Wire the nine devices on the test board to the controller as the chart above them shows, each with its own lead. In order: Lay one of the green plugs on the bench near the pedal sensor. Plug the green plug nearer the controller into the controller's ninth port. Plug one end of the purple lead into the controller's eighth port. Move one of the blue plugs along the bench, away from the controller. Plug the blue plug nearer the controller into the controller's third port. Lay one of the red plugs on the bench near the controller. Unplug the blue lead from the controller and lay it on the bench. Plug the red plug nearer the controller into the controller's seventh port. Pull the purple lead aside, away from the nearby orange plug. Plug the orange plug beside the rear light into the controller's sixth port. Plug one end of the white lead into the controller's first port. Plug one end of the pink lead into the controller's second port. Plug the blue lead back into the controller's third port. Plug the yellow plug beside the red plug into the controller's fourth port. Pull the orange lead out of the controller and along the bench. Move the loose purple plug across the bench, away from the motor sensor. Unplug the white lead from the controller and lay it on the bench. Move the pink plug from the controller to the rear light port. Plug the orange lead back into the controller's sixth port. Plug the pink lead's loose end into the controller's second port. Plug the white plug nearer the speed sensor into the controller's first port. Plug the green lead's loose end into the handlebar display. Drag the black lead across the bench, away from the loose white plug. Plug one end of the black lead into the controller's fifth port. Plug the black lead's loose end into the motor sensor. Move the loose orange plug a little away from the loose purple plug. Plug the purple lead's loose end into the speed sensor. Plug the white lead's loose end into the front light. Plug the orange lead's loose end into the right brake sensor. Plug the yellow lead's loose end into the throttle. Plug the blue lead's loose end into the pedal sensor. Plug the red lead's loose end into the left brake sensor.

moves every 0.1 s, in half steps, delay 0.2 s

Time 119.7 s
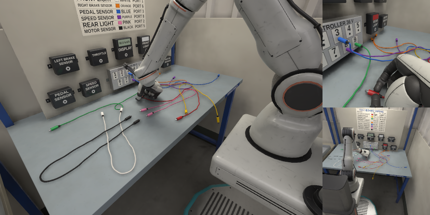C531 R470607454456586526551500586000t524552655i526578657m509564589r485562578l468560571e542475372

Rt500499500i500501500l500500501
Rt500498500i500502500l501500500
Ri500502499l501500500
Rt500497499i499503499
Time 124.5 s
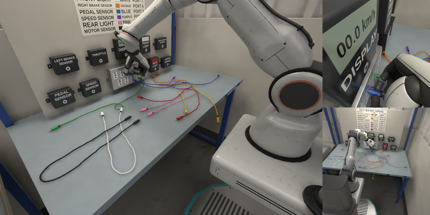C531 R452584485452586515563522575000t525551654i527579656m509562603r486557591l470555582e539485385

Rt502518491i501482490m500500496r500500496l501501496
Rm500500496r500501496
Rm500500496r500501496l500501497
Rm500500496r500501496l500501497
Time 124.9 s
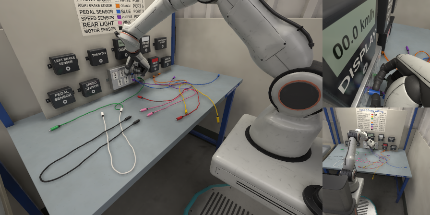C531 R452583485452586515563522574000t524552654i527578656m509562597r486557586l470556578e539485385

Rm500500496r500501496l500501497
R504500498m500501496l500501497
R506498495r499502498l500501498
R512498491m500502498r499502498l500501499
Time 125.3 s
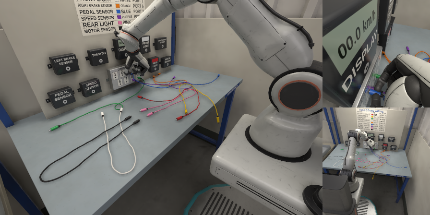C531 R452583485452586515563522575000t524552654i526578656m509562592r486558582l470558574e539484385

R519500484
R525494479r500502499
R527486477
R541478471500502500500
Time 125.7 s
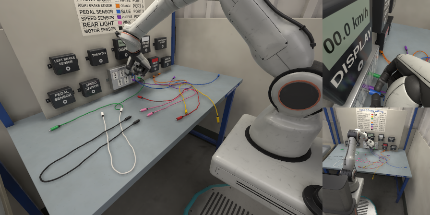C531 R455584483452586515563522575000t524552654i526578656m509564589r486560580l469559573e540483384

R564470460500504500500
R587466467501510498500
R601472485502518494500
R607486510503526492500
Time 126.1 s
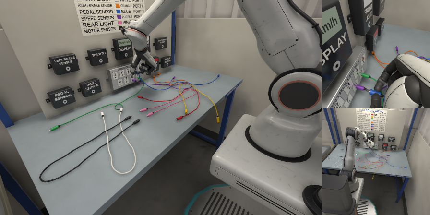C531 R465578476452586517564522573000t524552654i526578656m509564589r486561580l469559573e547474378

R605494533503530492500
R601500548503532492500
R598504555504530491500
R595508560506530492500
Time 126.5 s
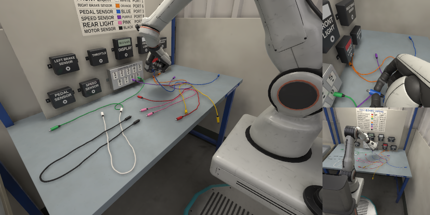C531 R488576480459587528578517560000t524552654i526578656m509564589r486561580l469559573e556468374

R591510562506530492500
R590512564506530492500
R590514567506530492500
R590516569506530492500
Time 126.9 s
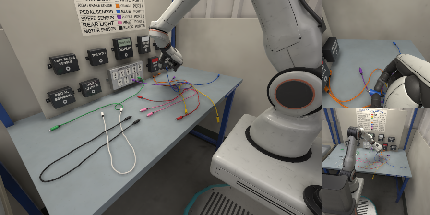C531 R512578495472588539591511540000t524552654i526578656m509564589r486561580l469559573e557471382

R588518570506530492500
R584522567508530493500
R583526569508530493500
R580536567506526492500
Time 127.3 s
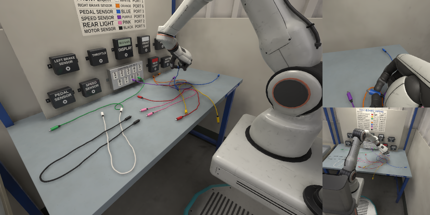C531 R529582509484588546597506522000t524552654i526578656m509564589r486561580l469559573e557476390

R576550566506524492500
R564560558506520495500
R549568544504512498500
R532564531
